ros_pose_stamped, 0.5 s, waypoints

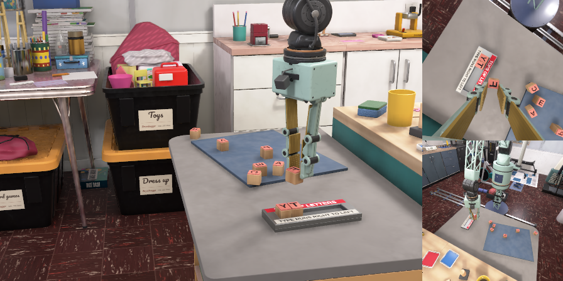R 827 50 811, 0 2 -100, -46 89 2, 31. Base. Camera 466 -1060 1225, 14 95 -29, 99 -15 -2
pose: {position: {x: 0.8272, y: 0.0505, z: 0.8108}, orientation: {x: -0.235, y: 0.972, z: 0.009, w: 0.000}}
gripper: {position: 0.0307}
base: {forward: 0.0000, left: 0.0000, turn_left: 0.000}

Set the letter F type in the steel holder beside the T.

pose: {position: {x: 0.8379, y: -0.0203, z: 0.7933}, orientation: {x: -0.059, y: 0.998, z: 0.002, w: -0.001}}
gripper: {position: 0.0260}
base: {forward: 0.0000, left: -0.0001, turn_left: 0.000}
